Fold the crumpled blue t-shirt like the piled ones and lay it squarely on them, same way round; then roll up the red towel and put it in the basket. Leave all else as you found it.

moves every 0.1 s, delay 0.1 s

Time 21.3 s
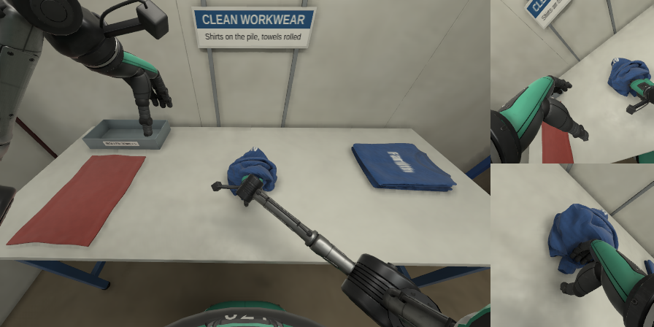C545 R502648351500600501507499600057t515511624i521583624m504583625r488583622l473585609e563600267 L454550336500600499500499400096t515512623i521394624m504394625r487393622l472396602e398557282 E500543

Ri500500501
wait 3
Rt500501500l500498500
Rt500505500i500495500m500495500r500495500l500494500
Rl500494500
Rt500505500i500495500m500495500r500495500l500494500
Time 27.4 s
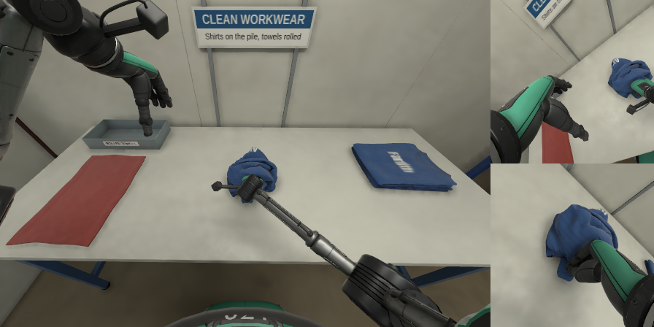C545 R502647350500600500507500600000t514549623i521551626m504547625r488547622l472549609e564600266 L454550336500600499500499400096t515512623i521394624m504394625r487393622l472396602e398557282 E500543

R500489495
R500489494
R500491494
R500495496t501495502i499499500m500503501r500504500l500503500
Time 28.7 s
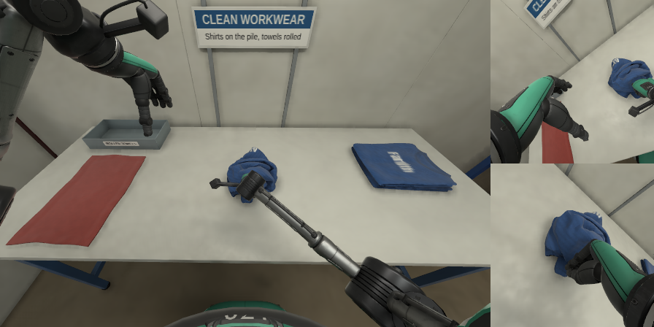C545 R502641347499600499507501600000t513542624i521550626m504550625r488551622l472553609e565600265 L454550336500600499500499400096t515512623i521394624m504394625r487393622l472396602e398557282 E500543

Rt501502499
hold
R500500500t501503499i501502500
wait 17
Rt501502499
hold
hold
Rt500503498
hold
Rt501504499
Rt501499500i501509502m500505500r500505500l499504501
R500499499t500484502i502523504m499515502r499516501l498515502
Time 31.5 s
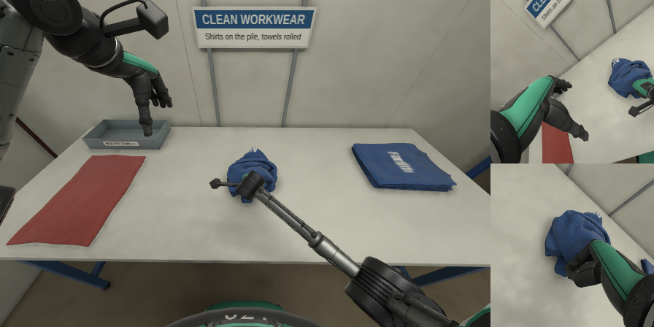C545 R502641347499600499507501600000t513541623i522548625m504549625r488551622l472553609e565600265 L454550336500600499500499400096t515512623i521394624m504394625r487393622l472396602e398557282 E500543

Rt500470501i503530502m499526502r500527501l499524501
R500499499t500471500i501529500m501525500r500526499l501525499
R500499499t501482499i498518498l502517498
R500499499500500499500t501494499i498508497m501509498l502509499
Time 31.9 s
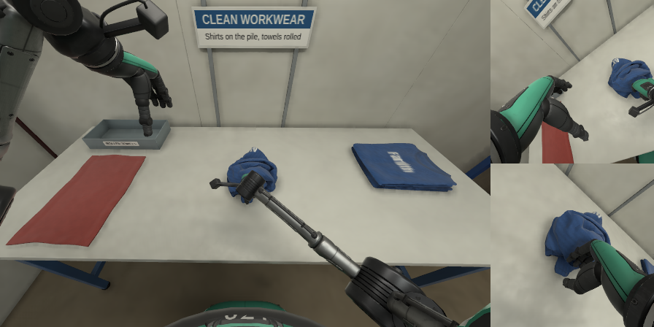C545 R502640347499600499507501600044t513516625i524576628m503574627r487576623l471576611e565600265 L454550336500600499500499400096t515512623i521394624m504394625r487393622l472396602e398557282 E500543

R501499499
R500499499i499500499
R500499498m500501500
hold
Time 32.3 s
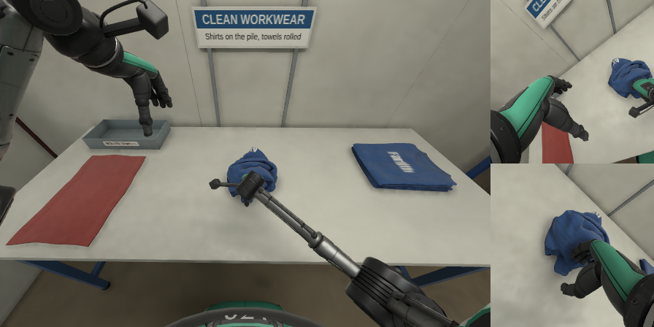C545 R503640346500600499507501600058t514510624i522584625m504582625r487583621l473585610e565600265 L454550336500600499500499400096t515512623i521394624m504394625r487393622l472396602e398557282 E500543

Rt501501501i500499500
R500499499
hold
R501499499
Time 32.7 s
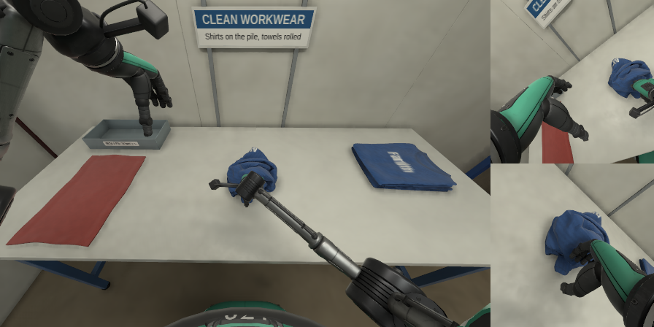C545 R502640346500600499507501600057t515510624i521583626m504583625r487583621l473585610e565600265 L454550336500600499500499400096t515512623i521394624m504394625r487393622l472396602e398557282 E500543

R501499499
R500499499
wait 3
Rt500499500i500502500m500501500
Rt500493501i500508501m500505501r500491498l500497500
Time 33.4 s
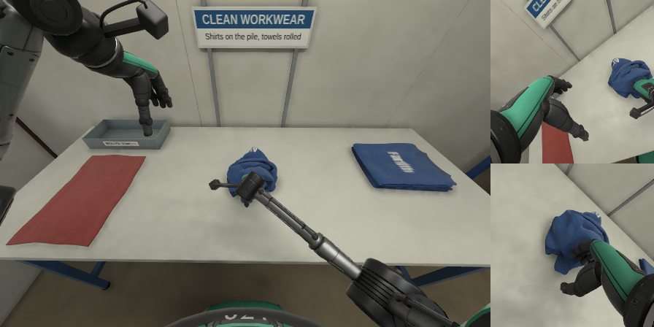C545 R503640345500600499507501600057t515511625i521583626m504583625r487583621l473585610e565601265 L454550336500600499500499400096t515512623i521394624m504394625r487393622l472396602e398557282 E500543

Rt500485500i501513501m501513501r501473486l503477497
Rt500481499i502518499m502519501r502460464l506458480
Rt500485497i502512498m502518499r502469453l506461460
Rt500491498i501508498r502486465l502480458
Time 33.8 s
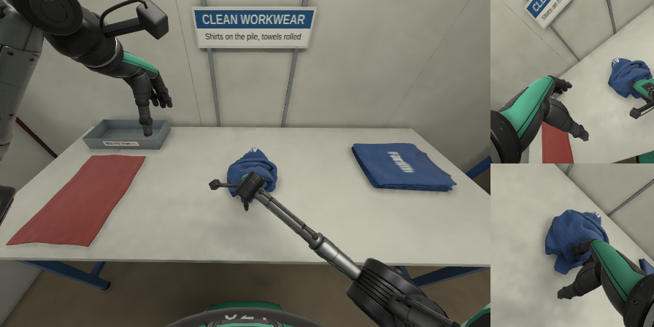C545 R503640345500600499507501600092t515493624i523601626m505599627r489546595l477549598e565601265 L454550336500600499500499400096t515512623i521394624m504394625r487393622l472396602e398557282 E500543

Rl501495474
Rl501500491
Rr500501496l501501495
Rr500500498l500500498
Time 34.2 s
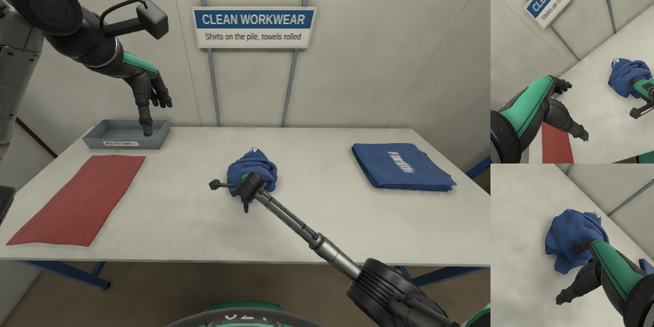C545 R503640345500600499507501600096t515487623i523605624m506606625r490539569l479538563e565601265 L454550336500600499500499400096t515512623i521394624m504394625r487393622l472396602e398557282 E500543

Rr500500498l500500498
Rr500500499l500500499
R500500499500499500500t500510502i500495501m500495500
R500500499500497500500t500515502i500489501m500489500
R500500500500493500500t500515501i500488500m500488500
R500500500501490500500t500510500i500489500m500488500
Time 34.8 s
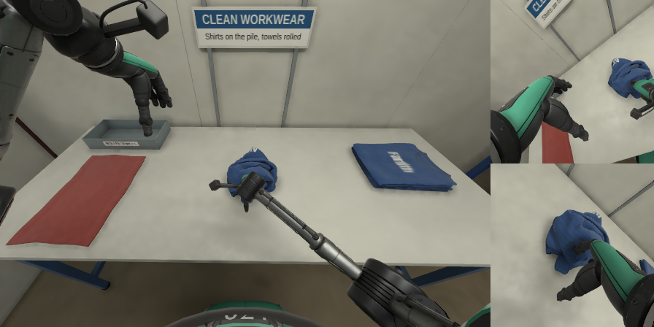C545 R502640345500600499505501600089t515496625i523599626m506601625r490540566l479539560e566601265 L454550336500600499500499400096t515512623i521394624m504394625r487393622l472396602e398557282 E500543

R500500499500488500500t500509500i500489500m500488500
R499500499500486500500t500505500i500495500m500495500
R499500500500485500500t500504500i500496500m500495500
R499501499500485500500t500502500i500499500m500499500
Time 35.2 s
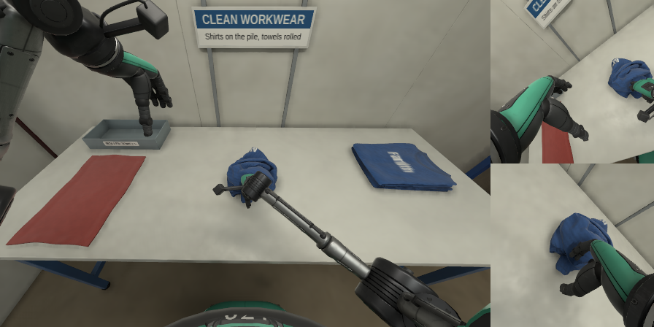C545 R502640345501600500487500599062t515509625i523585625m506587625r490540566l479539560e570600265 L454550336500600499500499400096t515512623i521394624m504394625r487393622l472396602e398557282 E500543

R500501499500484501500t501511499i500495500m500494499r500501498l500501498
R500500499500484501500t500499500i501500500m500499500r500500499l500501500
R500500499500485500500t500498500i501500500m500499500l500500501e513492506
R499500499500485500500i500501500r500500501l500499501
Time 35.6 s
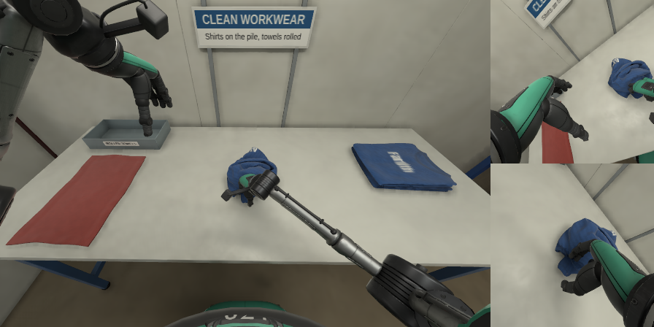C545 R502640345500600500464500593052t515515624i523582625m506583625r490540565l479540559e575598266 L454550336500600499500499400096t515512623i521394624m504394625r487393622l472396602e398557282 E500543

R499500500500485501500
R500501499500485501500
R499501499500485500500
R499500499500485500500
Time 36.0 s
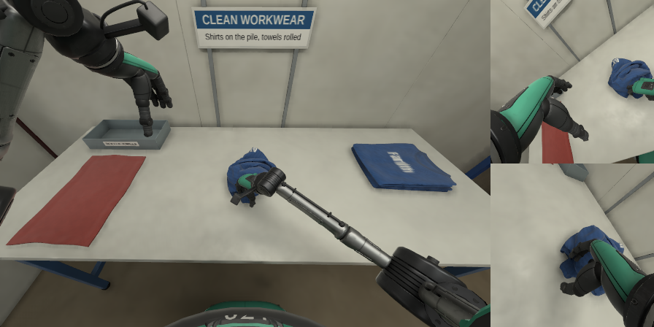C545 R502641344500600500444500583058t515511625i524584625m506584625r490540566l478539560e580595269 L454550336500600499500499400096t515512623i521394624m504394625r487393622l472396602e398557282 E500543

R499500500500484500500
R500501500499484500500
R500501500499485501500
R500501501500485501500
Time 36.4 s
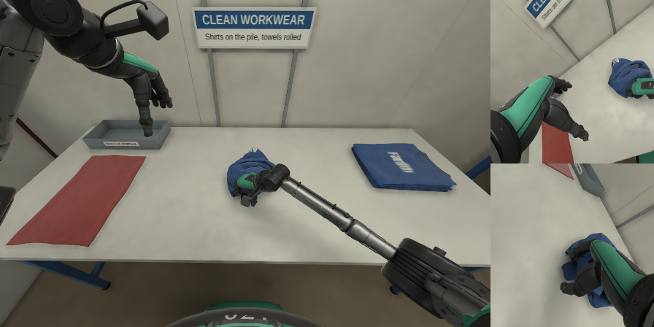C545 R501641344501600500426500568058t515511625i524584625m506584625r490540566l478539560e582592272 L454550336500600499500499400096t515512623i521394624m504394625r487393622l472396602e398557282 E500543

R499501501500485500500
R499502502500485500500
R499503502500484500500
R499502502500484500500
